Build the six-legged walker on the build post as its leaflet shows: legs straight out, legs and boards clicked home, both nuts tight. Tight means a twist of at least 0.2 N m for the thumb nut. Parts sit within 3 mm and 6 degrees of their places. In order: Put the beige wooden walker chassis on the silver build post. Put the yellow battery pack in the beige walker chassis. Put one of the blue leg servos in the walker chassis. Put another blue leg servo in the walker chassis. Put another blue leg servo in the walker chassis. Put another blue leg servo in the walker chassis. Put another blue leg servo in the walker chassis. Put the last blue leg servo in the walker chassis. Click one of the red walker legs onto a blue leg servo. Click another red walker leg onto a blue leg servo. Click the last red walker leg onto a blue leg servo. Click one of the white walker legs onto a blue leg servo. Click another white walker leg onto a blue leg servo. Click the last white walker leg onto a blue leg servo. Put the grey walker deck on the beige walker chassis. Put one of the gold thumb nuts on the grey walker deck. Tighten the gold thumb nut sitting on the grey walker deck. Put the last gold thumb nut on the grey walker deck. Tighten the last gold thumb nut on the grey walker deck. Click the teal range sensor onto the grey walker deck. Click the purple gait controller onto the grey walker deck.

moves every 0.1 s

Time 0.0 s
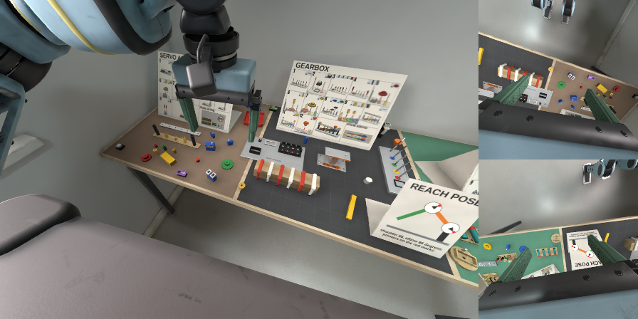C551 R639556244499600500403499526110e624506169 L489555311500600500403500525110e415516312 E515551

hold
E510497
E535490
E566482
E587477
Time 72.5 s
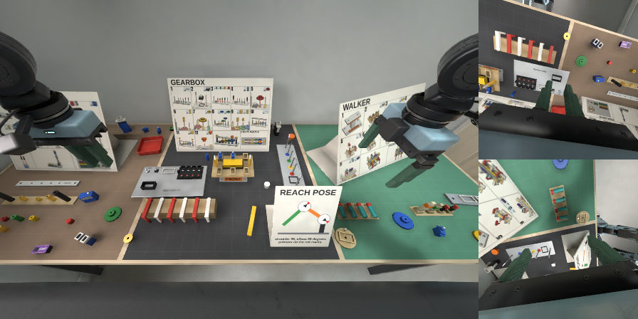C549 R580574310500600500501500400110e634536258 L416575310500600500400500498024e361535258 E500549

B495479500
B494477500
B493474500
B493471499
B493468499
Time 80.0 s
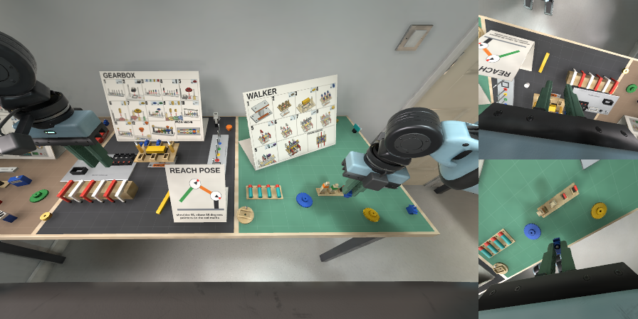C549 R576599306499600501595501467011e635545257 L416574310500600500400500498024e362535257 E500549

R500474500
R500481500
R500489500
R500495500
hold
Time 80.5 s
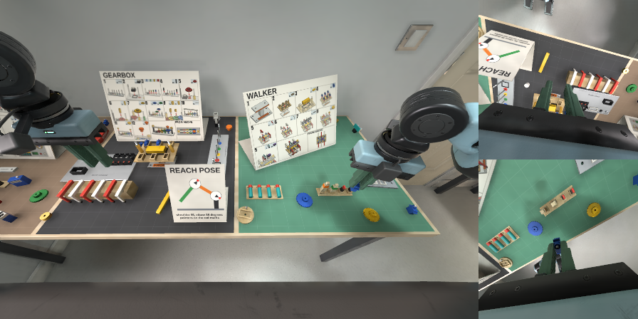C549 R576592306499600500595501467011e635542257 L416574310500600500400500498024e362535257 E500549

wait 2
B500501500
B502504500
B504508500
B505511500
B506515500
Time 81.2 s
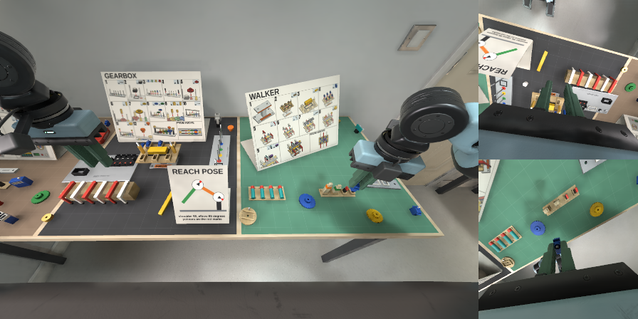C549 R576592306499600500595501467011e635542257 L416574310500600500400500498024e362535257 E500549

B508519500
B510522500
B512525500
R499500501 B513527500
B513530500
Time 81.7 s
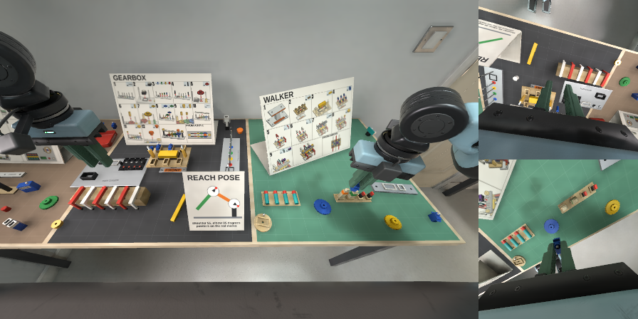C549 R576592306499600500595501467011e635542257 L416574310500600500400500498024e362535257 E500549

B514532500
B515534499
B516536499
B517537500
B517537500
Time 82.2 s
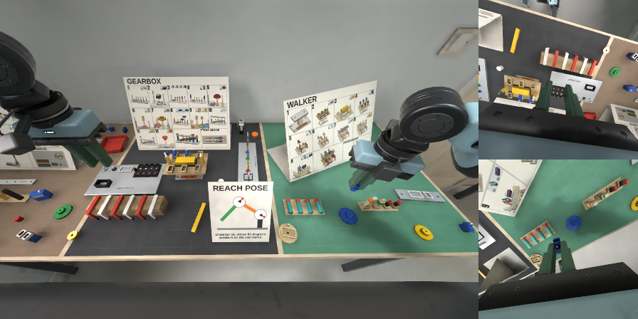C549 R576592306499600500595501467011e635542257 L416574310500600500400500498024e362535257 E500549

B517538500
B517538500
B517537500
B516536500
B515535500
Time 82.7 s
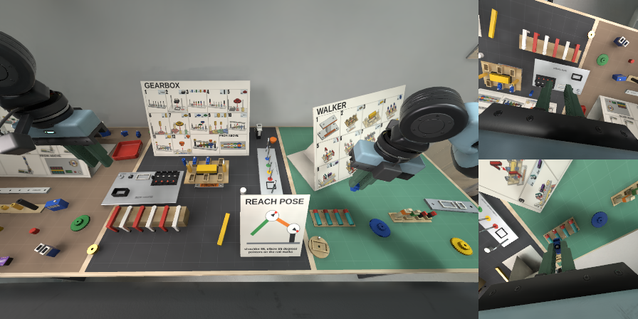C549 R576592306499600500595501467011e635542257 L416574310500600500400500498024e362535257 E500549

B515533499
B514531499
B513529500
B512527500
B511524500
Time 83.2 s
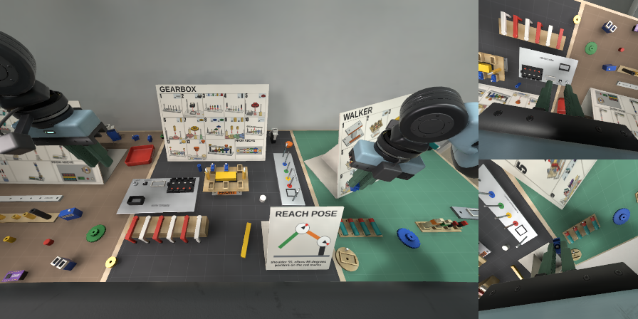C549 R576592306499600500595501467011e635542257 L416574310500600500400500498024e362535257 E500549

B509520500
R501500500 B507516500
B506513500
B504510500
B503506500
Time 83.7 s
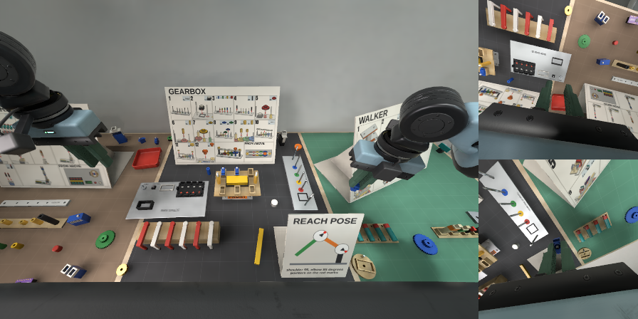C549 R576592306499600500595501467011e635542257 L416574310500600500400500498024e362535257 E500549

hold
hold
hold
hold
hold
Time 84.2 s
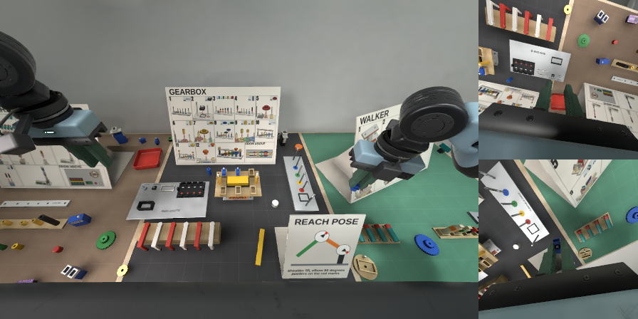C549 R576592306499600500595501467011e635542257 L416574310500600500400500498024e362535258 E500549

hold
hold
R494500501500499500500
R485500503500498500500
R471501509500496500500
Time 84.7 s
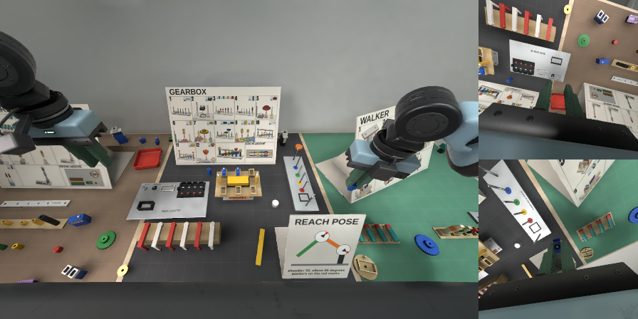C549 R573592307499600500595501469011e634542260 L416574310500600500400500498024e362535258 E500549

R460501515500494500500
R454501518500493500500
R451501519500493500500e464498541
R450502520500493500500e462497538
R451501520500493500500
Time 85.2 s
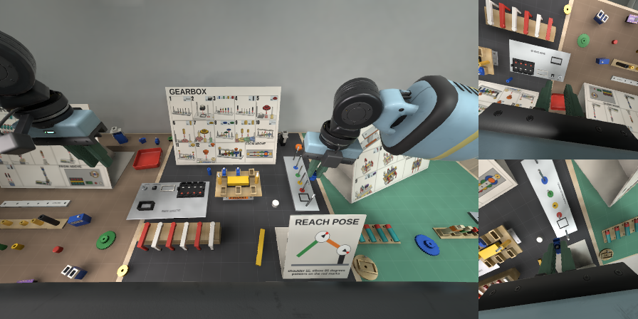C549 R548592316500600499598500481011e616542281 L416574310500600500400500498024e362535258 E500549

R451501520500493500500
R451501520501493501500
R451501520501493501500
R452502519500493500500e454498521
R456507517500493500500e456499517
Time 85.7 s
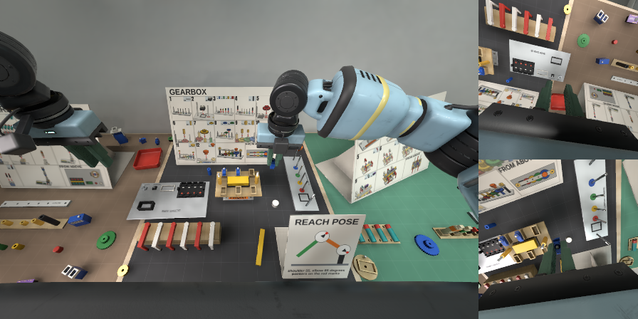C549 R521593327500600499600500495011e591542296 L416574310500600500400500498024e362535258 E500549

R463512514501494500500
R476520510
R488525506501499500500
R497522502500499500500
R499514500
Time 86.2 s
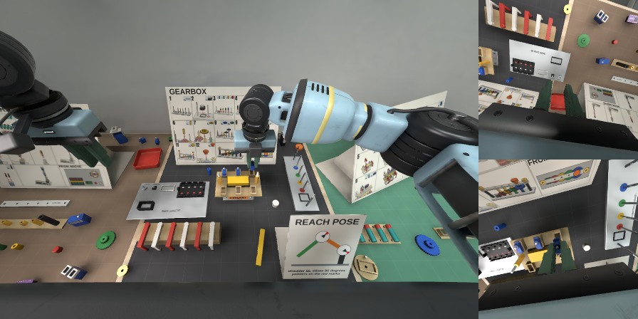C549 R509603332500600499600500501011e578547299 L416574309500600500400500498024e362535257 E500549

R500507500
hold
hold
R501502500
R501505500500499501500
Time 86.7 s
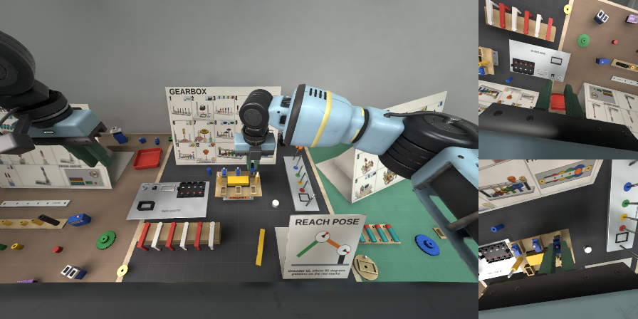C549 R509605332500600499600500501011e579548299 L416574310500600500400500498024e362535257 E500549

R501508500
R500510500
R500511500
R500511500
R500508500
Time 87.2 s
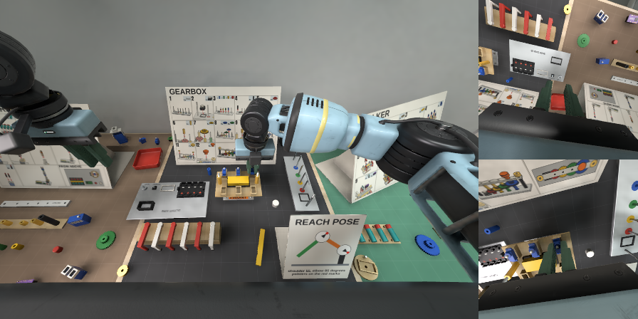C549 R509611332499600499600501502011e579551299 L416574310500600500400500498024e362535257 E500549

R500505500
hold
hold
R500501500500500500514
R500501500500500500513
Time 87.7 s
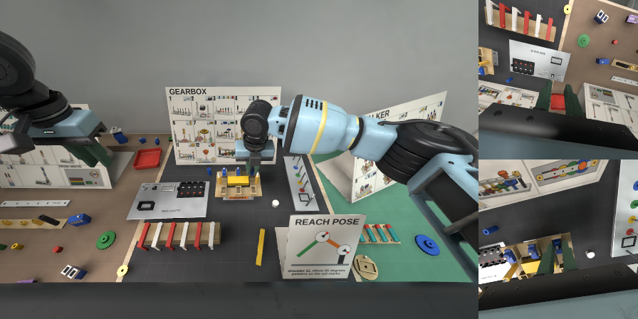C549 R509611332499600499600501502022e579552299 L416574310500600500400500498024e362535257 E500549

hold
hold
hold
R500496500
R500491500
R501480500
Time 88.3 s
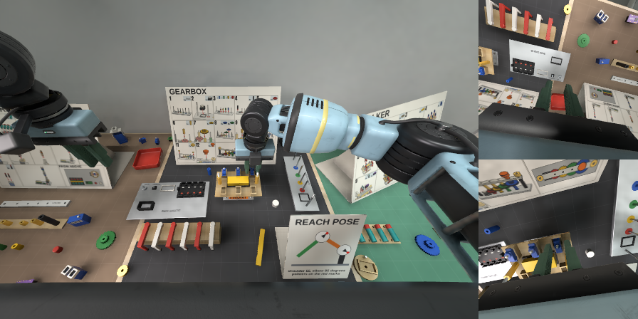C549 R509610332499600499600501502024e579551299 L416574310500600500400500498024e362535257 E500549

R503470499500501500500e505482500
R509464495500503500500e510478499
R516464491500505500500e518480496
R526467486500508500500
R534470483500511500500
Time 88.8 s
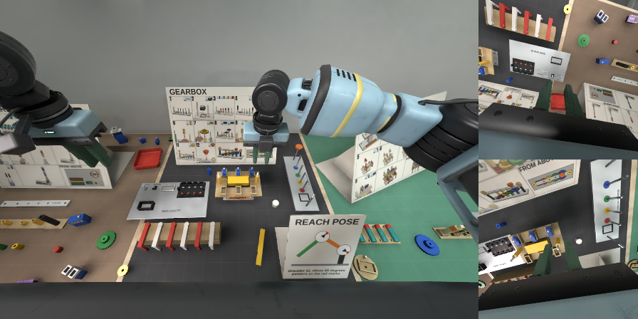C549 R517592328499600500600501494024e588541297 L416574310500600500400500498024e362535257 E500549

R537472481500512500500
R537472480499512500500
R537472480499512500500
R537472480499512499500e533484479
R538472480499513499500
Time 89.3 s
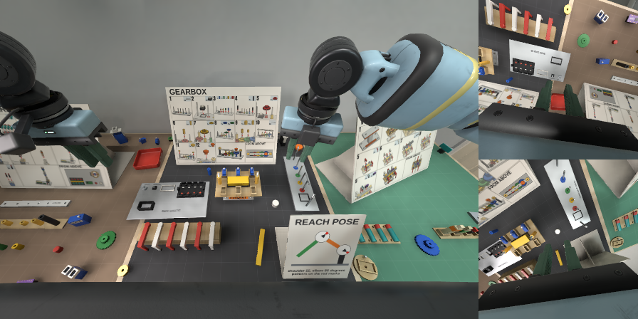C549 R537576317499600500596501471024e607534287 L416574310500600500400500498024e362535257 E500549

R538472480499513500500
R538473480499512500500
R538473480500512499500
R536473482500512499500
R532476483499511500500
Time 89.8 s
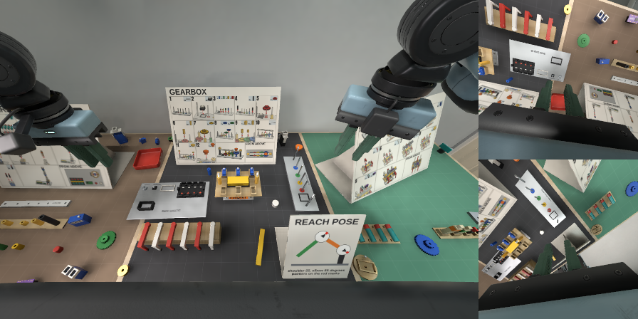C549 R558561306500600501586500450024e623529273 L416574310500600500400500498024e362535257 E500549

R524482487499508500500e515491479
R516488492499505500500e509490485
R508494496
hold
hold
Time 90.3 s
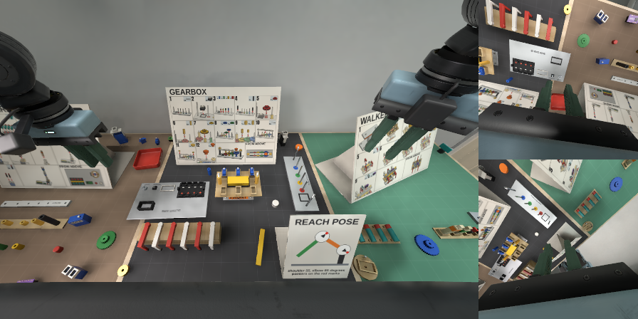C549 R565556302500600500582500443024e628526266 L416574310500600500400500498024e362535257 E500549

hold
B506495500
B516488500
R502502503500500500500 B527480501
B535474501
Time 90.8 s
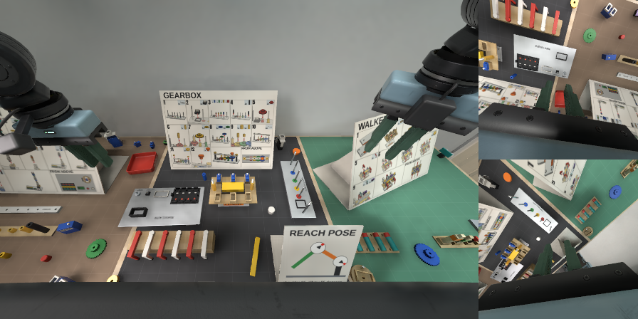C549 R565556302500600500582500443024e627527264 L416574310500600500400500498024e361535256 E500549

B539470501
B540470501
B536473501
B529478501
B520485501
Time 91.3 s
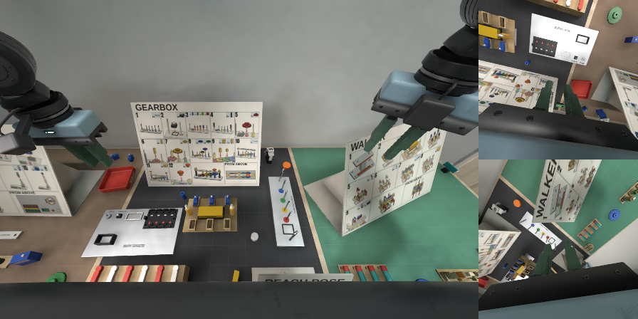C549 R565556302500600500582500443024e627526265 L416574309500600500400500498024e362535257 E500549

B509494501
hold
hold
hold
hold
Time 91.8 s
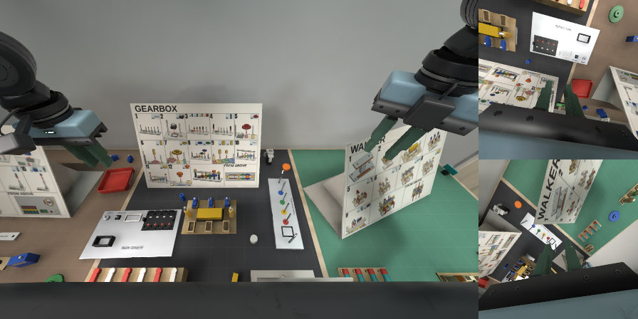C549 R565556302500600500582500443024e628527266 L416574310500600500400500498024e362535258 E500549

hold
hold
hold
L496505504500499500500
L491511509
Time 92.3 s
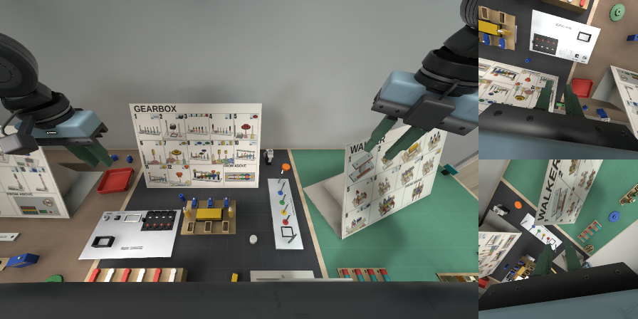C549 R565556302500600500582500443024e628527266 L415576311500600500400500497024e362536258 E500549

L482519515500497500500
L474525521500496500500
L469529524500495500500
L467531525501495500500
L467531526501495500500
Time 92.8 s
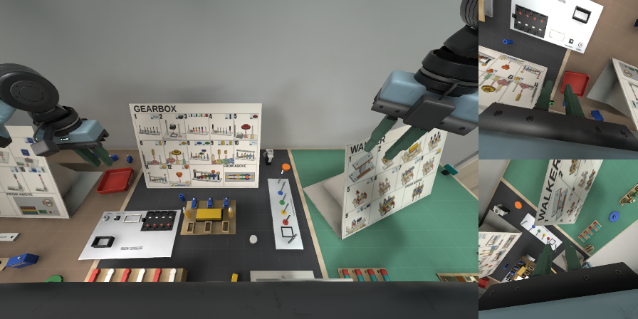C549 R565556302500600500582500443024e628527266 L399591323500600500401500489024e361541256 E500549

L467531527500495500500
L469530527500495501500
L471527527501496501500e507505512
L477520528501497500500
L485512529501498500500
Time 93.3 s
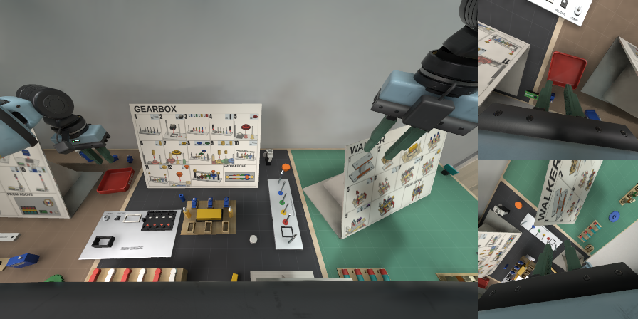C549 R565556302500600500582500443024e628527266 L385604336500600499402500482024e365545263 E500549

L492506530
L496501531
L498499531
L499500530
L499503527
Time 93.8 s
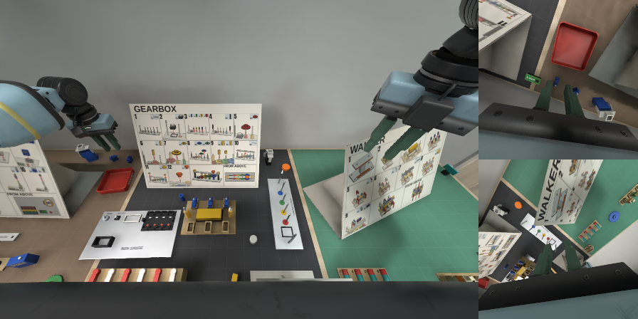C549 R565556302500600500582500443024e628527266 L382606353500600500402500481024e376546276 E500549

L499506523
L499512516
L499517509
L499516504
L501511501
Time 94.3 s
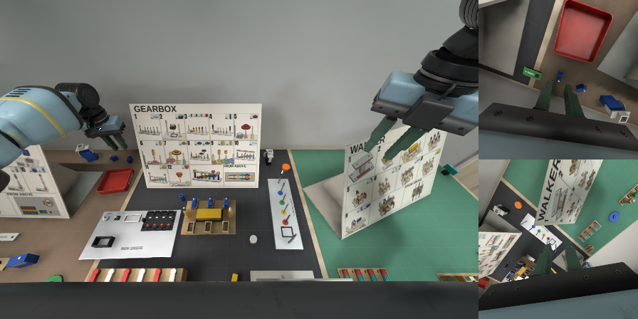C549 R565556302500600500582500443024e628527266 L381613360500600500402500481024e385550284 E500549

L500506500
hold
L500500500
hold
L500501500
L499505501500502500500
L498511502500504500500
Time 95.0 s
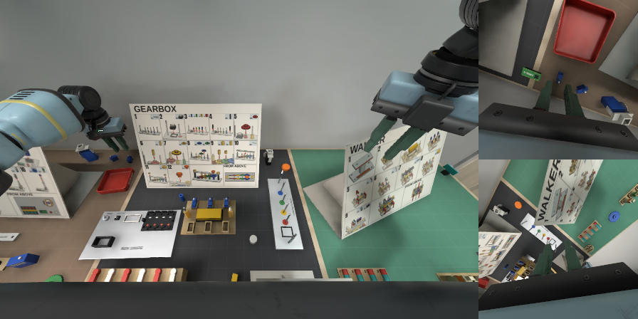C549 R565556302500600500582500443024e628527266 L381615360500600500402500482024e385551284 E500549

L498519502500506500500
L498524503499508500500
L498524503499506500500
L500522502500503500500
L500516500
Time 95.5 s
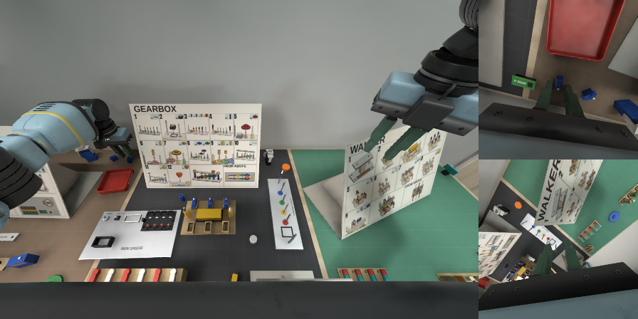C549 R565556302500600500582500443024e628527266 L380627361500600499400500492024e391557287 E500549

L499509500
L499504500
hold
hold
hold
L500500500500501500476
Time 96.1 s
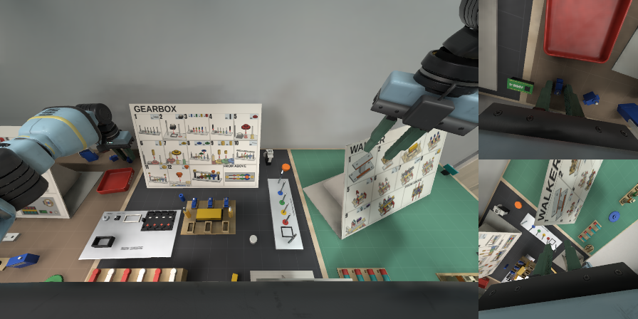C549 R565556302500600500582500443024e628527266 L380629361500600499400500492024e392558287 E500549

hold
hold
hold
L500498500e498495500
L500494500
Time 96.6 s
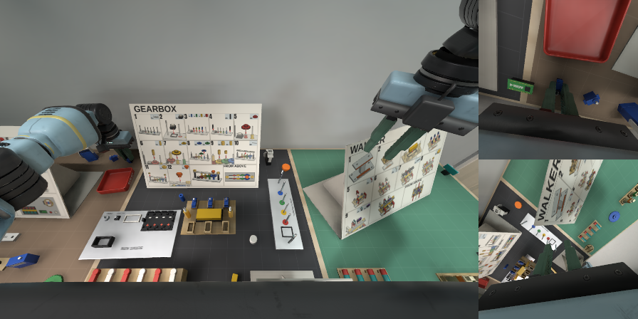C549 R565556302500600500582500443024e628527266 L380629361500600499400500493011e392558287 E500549

L500487500
L500481500
L500476500
L500472500
L500470500
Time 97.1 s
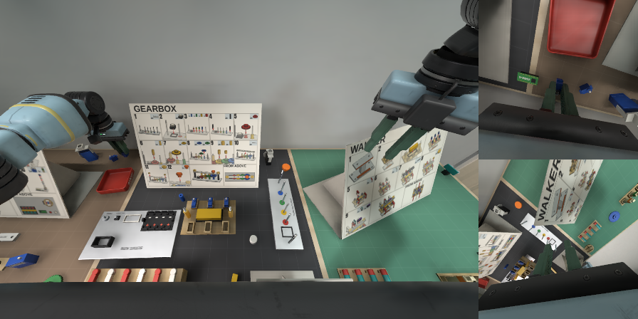C549 R565556302500600500582500443024e628526266 L380620361500600499400500493011e388552286 E500549

L500470500
L500471498
L500474496
L501479492
L502486485e481490484
